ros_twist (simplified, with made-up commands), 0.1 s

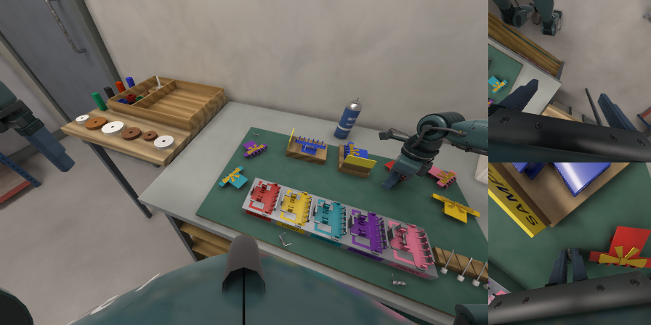R 457 -448 858, -3 2 -100, 70 -72 -4, 10. L 310 342 1105, 0 0 -100, 0 100 0, 110. Base. Head 0 46. Camera 110 0 1310, 70 0 -72, 0 -100 0

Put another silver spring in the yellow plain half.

right_twist: {linear: {x: -0.001, y: 0.001, z: 0.000}, angular: {x: -0.09, y: -0.08, z: 0.00}}
right_gripper: {position: 0.000}
left_twist: {linear: {x: 0.000, y: 0.000, z: 0.000}, angular: {x: 0.00, y: 0.00, z: 0.00}}
left_gripper: {position: 0.110}
cmd_vel: {linear: {x: 0.000, y: 0.000}, angular: {z: 0.00}}
head: {pan: 0.00, tilt: 0.00}
